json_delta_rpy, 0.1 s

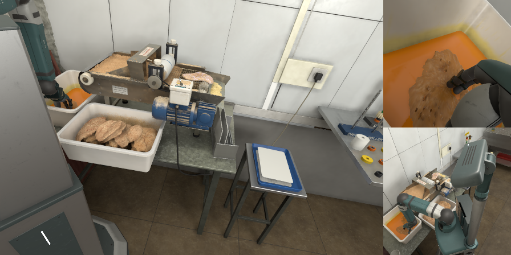R 454 -259 789, 1 4 -100, 79 -62 -2, 96, tips 15 -10 124, 21 104 125, 4 105 125. Base. Camera -619 -56 1465, 53 -60 -60, -68 -72 12

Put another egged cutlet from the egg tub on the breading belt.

{"arm": {"position": {"x": 2.9, "y": -1.0, "z": -1.9}, "rotation": {"roll": -0.2, "pitch": -0.5, "yaw": 0.1}}}
